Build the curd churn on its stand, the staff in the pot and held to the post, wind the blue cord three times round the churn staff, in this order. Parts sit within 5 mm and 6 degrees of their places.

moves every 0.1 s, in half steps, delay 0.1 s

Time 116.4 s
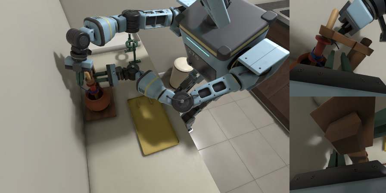C555 R424640365484591463598518500002e484601443 L434643377403500475476469592021e549645345

L478496496547500513500
L473500493533500510500
L467498492519500506500
L463498492
L463498492
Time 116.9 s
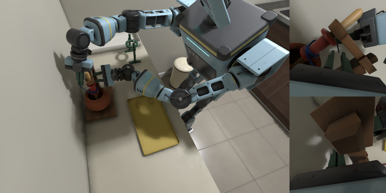C555 R424640365484591463598518500002e484601443 L426643375403500475481436574021e547644353

L471500493
L483500494
L492500497
hold
hold
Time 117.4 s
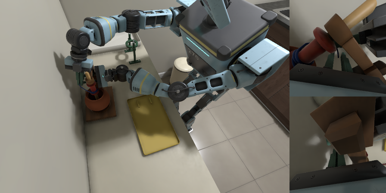C555 R424640365484591463598518500002e484601443 L421643373403500475481436574021e545641357

hold
L500500500500500500479
hold
hold
L500500500
hold
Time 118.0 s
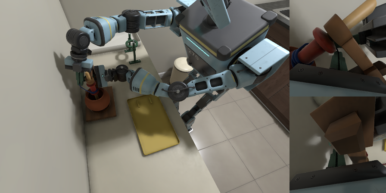C555 R424640365484591463598518500002e484601443 L421643373403500475481436574002e545641357

hold
hold
hold
R500500500500500500510
hold
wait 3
